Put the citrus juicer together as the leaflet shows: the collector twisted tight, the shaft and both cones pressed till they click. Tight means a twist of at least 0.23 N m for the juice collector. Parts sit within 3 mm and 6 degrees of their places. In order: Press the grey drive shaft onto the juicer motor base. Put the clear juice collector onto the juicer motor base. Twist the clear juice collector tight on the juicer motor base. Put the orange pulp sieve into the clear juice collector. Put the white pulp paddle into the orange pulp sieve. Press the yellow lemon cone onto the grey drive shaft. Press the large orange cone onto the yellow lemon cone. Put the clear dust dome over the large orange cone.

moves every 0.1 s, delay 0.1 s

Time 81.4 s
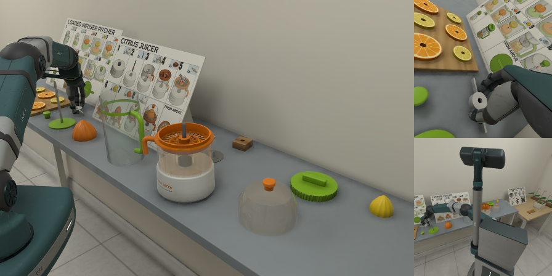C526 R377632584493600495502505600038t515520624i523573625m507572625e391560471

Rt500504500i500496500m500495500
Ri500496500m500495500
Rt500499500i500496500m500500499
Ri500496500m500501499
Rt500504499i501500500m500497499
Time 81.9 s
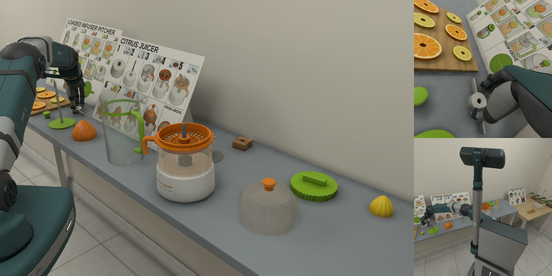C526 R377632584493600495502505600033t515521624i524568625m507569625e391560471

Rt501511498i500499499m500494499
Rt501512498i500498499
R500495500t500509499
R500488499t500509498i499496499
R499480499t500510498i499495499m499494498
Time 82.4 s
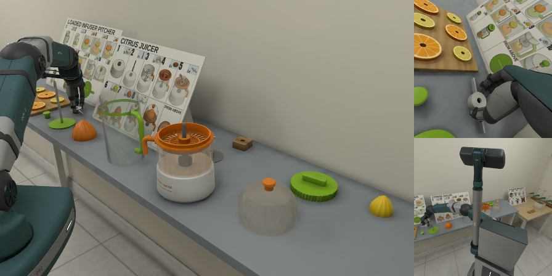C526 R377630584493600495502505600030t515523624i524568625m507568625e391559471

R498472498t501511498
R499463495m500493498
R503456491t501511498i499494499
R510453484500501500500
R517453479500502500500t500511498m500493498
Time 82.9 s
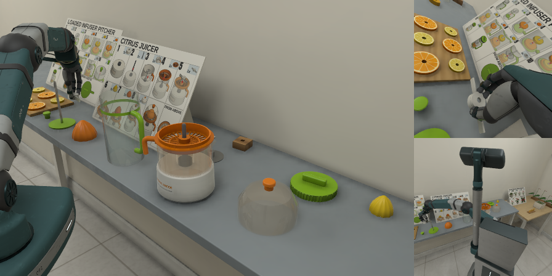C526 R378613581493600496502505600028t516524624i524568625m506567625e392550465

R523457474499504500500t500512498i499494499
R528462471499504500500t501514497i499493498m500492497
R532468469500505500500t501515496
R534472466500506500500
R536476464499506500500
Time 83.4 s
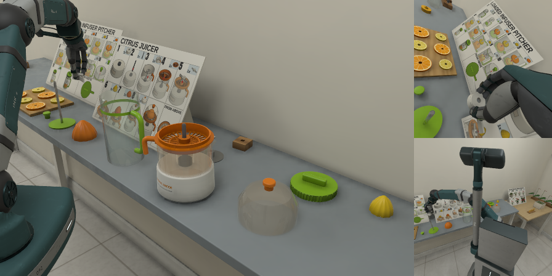C526 R392592567493600497510504599028t516524624i524567625m507567625e397532449

R538479464499506500500
R539482463499507500500
R539484462499507500500
R539486461499508500500
R539488460499508500500
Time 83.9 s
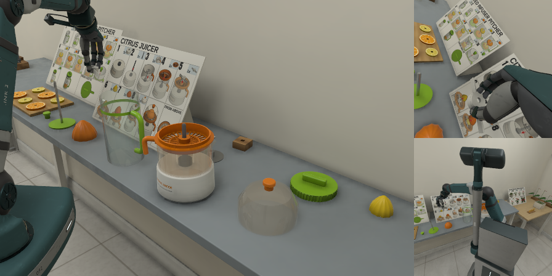C526 R411582547492600497522504597028t516524624i524567625m507567625e402520430

R540489460499508500500
R540491460499509500500
R540493459499509500500
R539494458499509499500
R539494458500510500500
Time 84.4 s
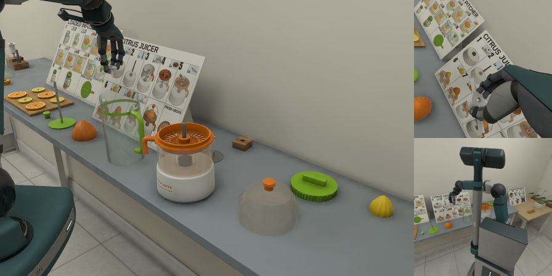C526 R430577526492600498538505593028t516524624i524567625m507567625e402515413

R540495457500511500500
R540497457499511500500
R539498456499511500500
R539499455499512500500
R539499455499512500500
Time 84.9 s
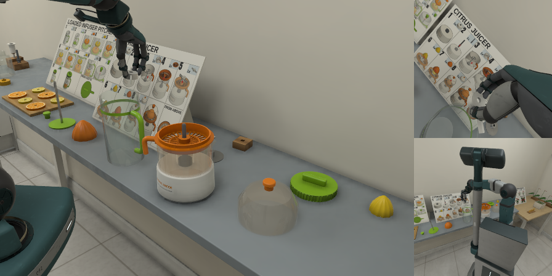C526 R449575505491600500556505583028t516524624i524567625m507567625e399513399

R538500454499513500500
R538502454499513499500
R537503453500513499500
R537504453499514500500
R535506452499514500500
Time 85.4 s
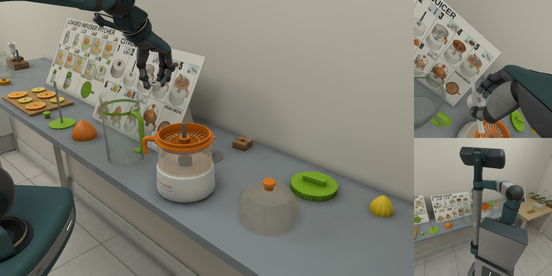C526 R467576482492600502574505567028t516524624i524567625m507567625e394513392

R533509453499514499500
R529510458500512499500
R525512464499510500500
R519513473499507500500
R513511482499505499500
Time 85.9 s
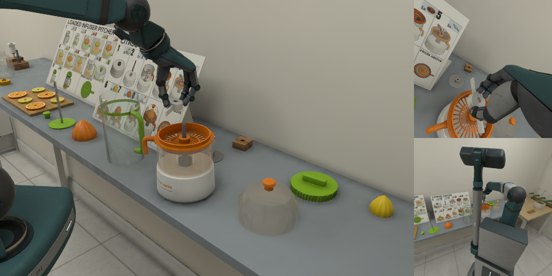C526 R481581462492600504587505550028t516524624i524567625m507567625e391513391

R507507489t500514497m499491496
hold
hold
R501500499
hold
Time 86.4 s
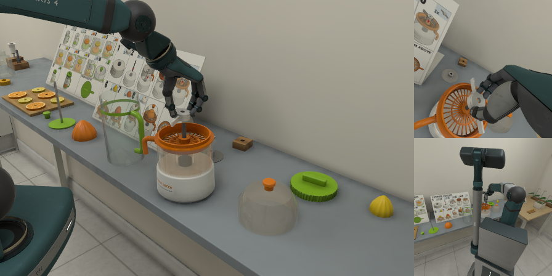C526 R483584458493600503588505547028t515524624i524567625m506566625e391513391

hold
R503505499500501500500
R505511498
R504515499500501500500
R501515500
R500512500
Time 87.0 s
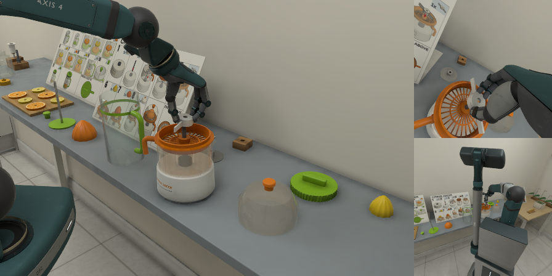C526 R485589458492600504588505546028t515524624i524567625m506566625e393513393

R500508500
R500507500
R500509500
hold
hold
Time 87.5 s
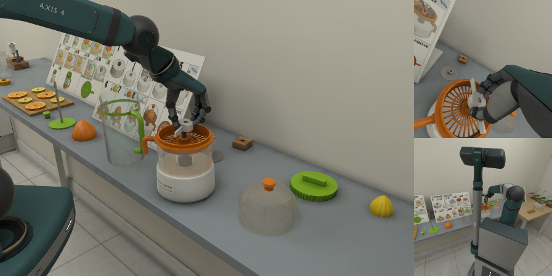C526 R485591458493600504589504546028t515523624i524567625m506565624e394512393

hold
hold
hold
R500505499
hold
hold
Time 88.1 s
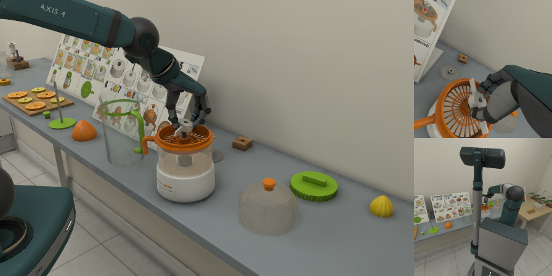C526 R485592458493600504589504546028t515523624i524566624m506565624e394513393

hold
R500502500500499499500
R500499500499497497500m500494498
R499499500499494494500
R498499500499492491500
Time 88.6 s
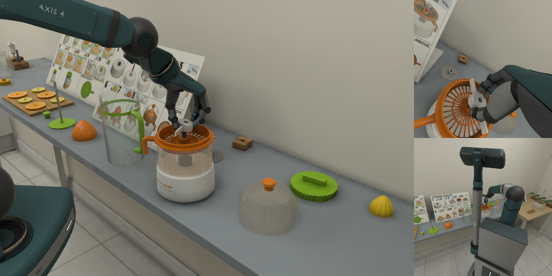C526 R485591458496600503587502549028t515523624i524567625m506565624e392513392

R497499500499491490500t501515497i499495500
R497499500499491489500t500511498i499497500m501495499
R498499500499492489500i499496499m501495498
R498499500499493491500
R498500501
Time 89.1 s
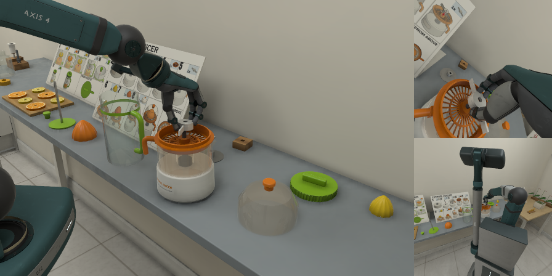C526 R484591458514599503578488562029t515523624i524567625m507566625e388513389

R499500501
hold
hold
R500501500
R500502499
R500504499
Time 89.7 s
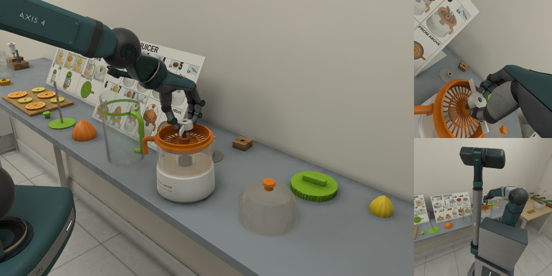C526 R484591458516599502576486563029t515523624i524567625m507566625e387513388

R500505499
R500506500500500500500t502513497i499495499m499493498
R500507500t502514497i499494499
R500508499t502516496i499493499m499492497
R500508499m500491497
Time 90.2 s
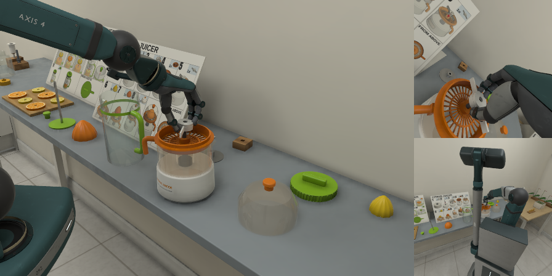C526 R484591458517599503576485563029t515524624i524568625m506567625e387513389

R500508500t502515497
R501508500
hold
hold
R500503500500499500500
R500500500500499499500
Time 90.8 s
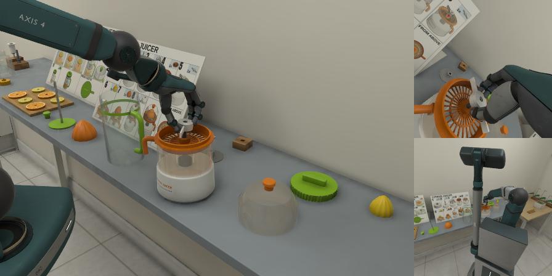C526 R484591458517599503576485563029t515524624i524568625m506567625e387513388

R499499499500497496500
R498498499500496493500
R497499499500496492500
R497500499500496493500t501511498i499495499m500494498
hold
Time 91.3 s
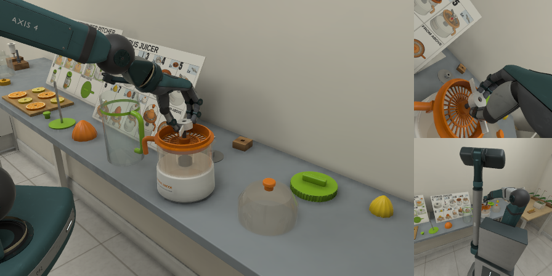C526 R484591458526596504570478568029t516523624i524568625m506566625e384514386

hold
hold
R501500501
hold
R501500501
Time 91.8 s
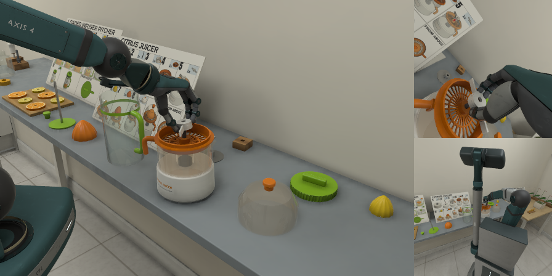C526 R484591458528596504569477568029t516523625i524568625m506566625e384514386

R501501500
R500502500
R500503500
R500503500
hold
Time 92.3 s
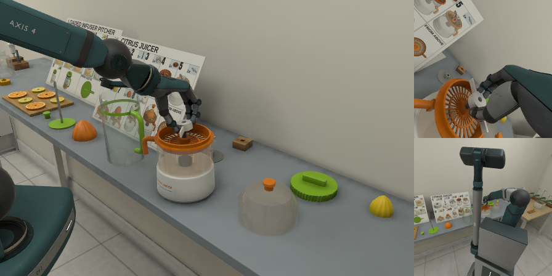C526 R484591458528596504569477568029t516523625i524568625m506566625e385514386

R501502500t500513497i499494498
Rt500511498i499495499m500495498
Rt500512497
Rt500514497i499495499m500494498
Rt500517496i499493498m500493497
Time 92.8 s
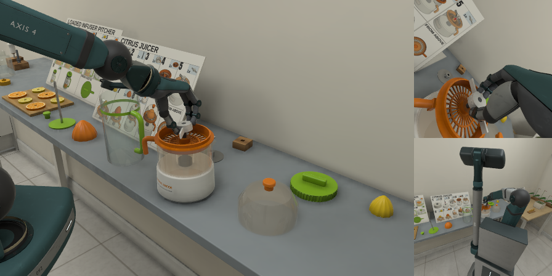C526 R484592458528596504569477568029t516522624i523567625m507566625e385514387

R501501500502503502500
R501502499504505504500
R501504499504505504500t501514497i499495499m500495498
R501507499503504503500t500512498i499496499m500496499
R501508500502503502500
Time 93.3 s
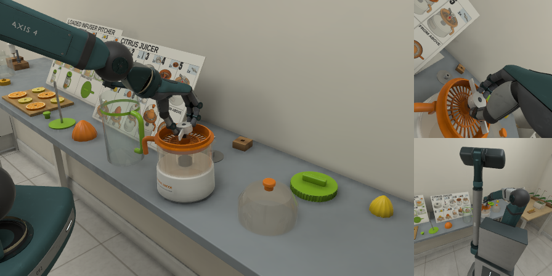C526 R484594458523597508575477562029t515522624i523567625m507566624e386514387

R500509500
R500509500500500500500t501513497m500495498
R501509500t501512497
R501507500
R500506500
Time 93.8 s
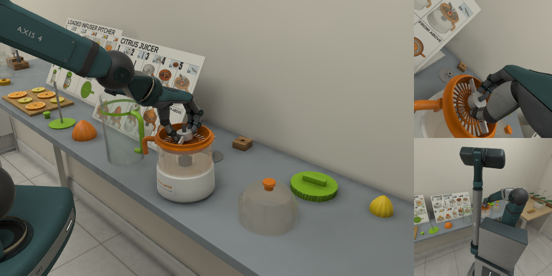C526 R484598458523597508575477562029t516522624i523567625m507566624e388513389

R500504500t500514498i499495499
R500503500t500512498i499496499
Rt500513498i499495499
Rt501514497i499494499m499493498
R501503500t501516496i499493498
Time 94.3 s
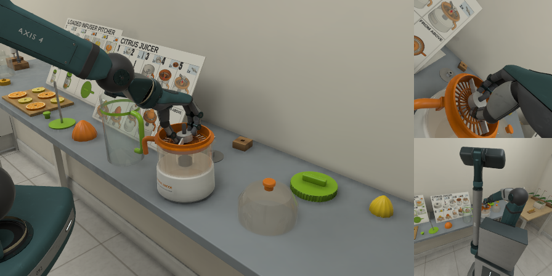C526 R484598458523597508575477562029t515523624i523568625m507566624e388513389

hold
Rt500512497i499495498m500494498
R501502500t500504500i500498500m500498500
R501501500t500499500i500501500m500501500
Rt500497500i500503500m500503500
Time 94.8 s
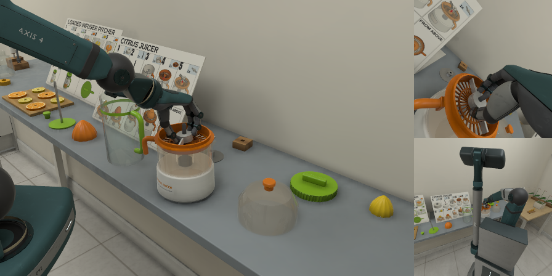C526 R484598458523597508575477562030t516522624i523568625m506567625e388513389

R500501500t500495500i500505500m500505500
R499499499502501499500t500485500i500517500m500517500
R498497498504502499500t500483499i500514500m500515500
R499496496504503499500t500483499
R502497494504504499500t500488499i500502500
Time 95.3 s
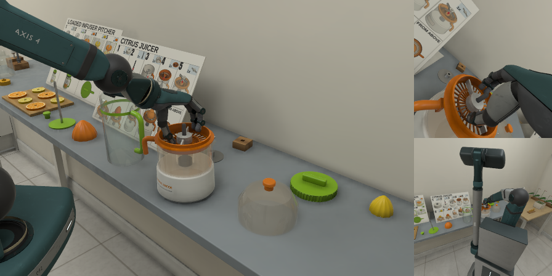C526 R483597457524596511577474559062t516507624i523584625m506583625e386513388

R506498493502504499500t499499500
R509499492501503499500t500505501
R513500493500503500500t500507501
R515500494500503500500
R517500496500503500500
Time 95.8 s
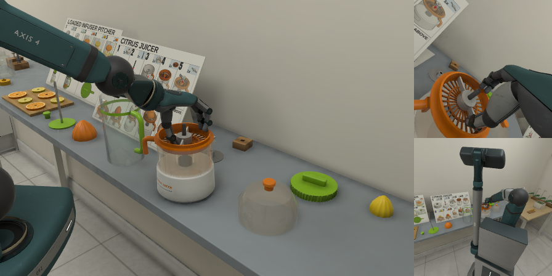C526 R489597454525596512580472553060t515508624i523584625m506584625e387513389

R517500498500502500500
R515500501
R512500502500501500500
R507500501
hold
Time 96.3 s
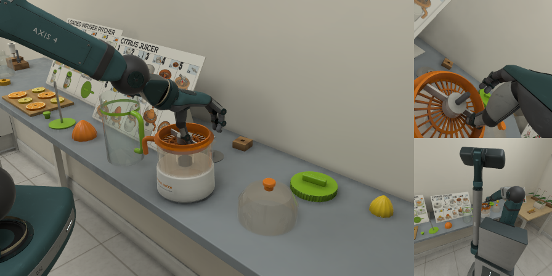C526 R495597455525596511582473551060t515509625i523584625m506584625e393513393

hold
hold
R498492499t500493500i500507500m500507500
R497484499
R497476499
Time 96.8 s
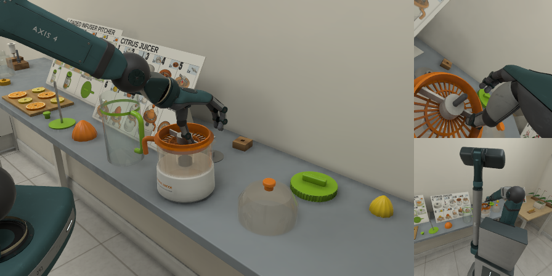C526 R495594454526596511582473551069t515505625i523589626m506589625e390513391

R500473499
R508479498500501500500
R518487496500503500500
R530497495500505501500
R540503493500506501500
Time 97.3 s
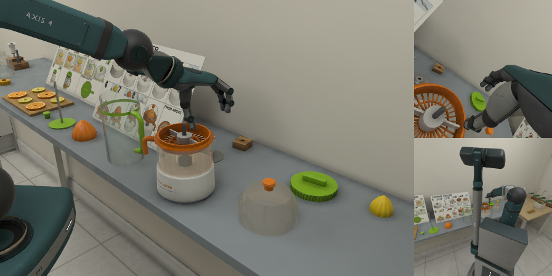C526 R501585453525596510584473548073t515502625i523591625m506590625e392513392

R547509491499507501500
R552513489499507501500
R554515488499507502500
R554516488500507502500
R554518488500507502500
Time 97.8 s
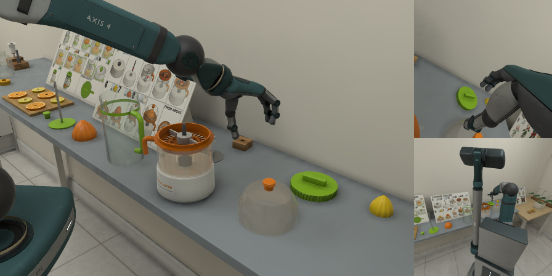C526 R528591448522597506590477537073t515502625i523591625m506591625e415515402

R554519487500506503500
R554520488499506503500
R553520488499505503500
R553520488500505503500
R553520488500505503500
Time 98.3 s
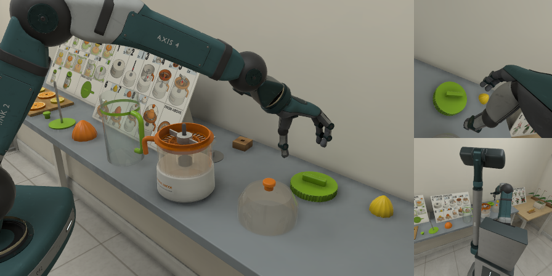C526 R556602443515599503595485528073t515502625i523591625m506591625e441526407

R553520488500505502500
R552521489500504502500
R552521489500504502500
R551520489500504501500
R546517490500503500500
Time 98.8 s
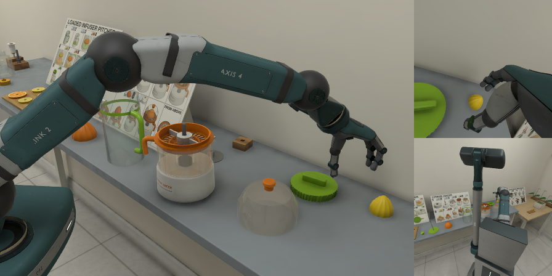C526 R583612438510600502597490521073t515502625i523591625m506591625e465548409

R539515492500502500500
R529513494500502499500
R520511496
R510506497
hold
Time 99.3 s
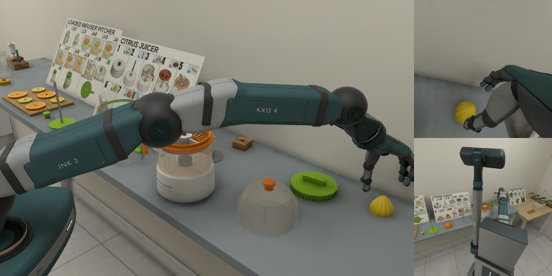C526 R596619435510600502598490518073t515502625i523591625m506591625e476571409

hold
R500499500
R500500500501501501500
R499502497504505502500
R498504495507510503500
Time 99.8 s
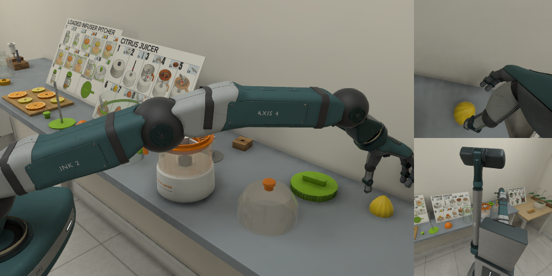C526 R596619435509600504598491515073t515502625i523591625m506591625e476571409

R498505494510512504500
R499507496510512504500
R500513498506508502500
R500518499503503501500
R499521500501501500500
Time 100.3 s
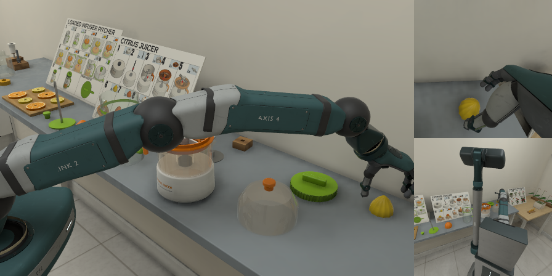C526 R595625433505599515600495498073t515502625i523591625m506591625e476571408

R500520500
R500516500
R500512500
hold
hold
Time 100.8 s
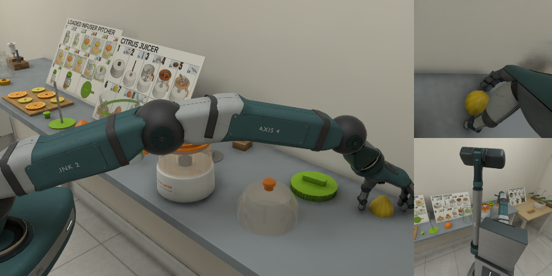C526 R595632434506599515600495497073t515502625i523591625m506591625e477572408

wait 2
Rt500504500i500495500m500495501
hold
Rt500504500m500495500
Rt500504500i500495500m500495500
Rt500504500i500495500m500495500
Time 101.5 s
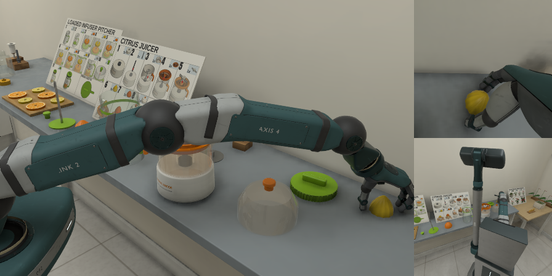C526 R595632434506599515600495497065t515506625i523586625m506585625e477572408

Rt500504500i500495500m500495500
Rt500504500i500495500m500495500
Rt500504500i500495500m500495500
Rt500504500i500495500m500495500
Rt500504500i500495500m500495500
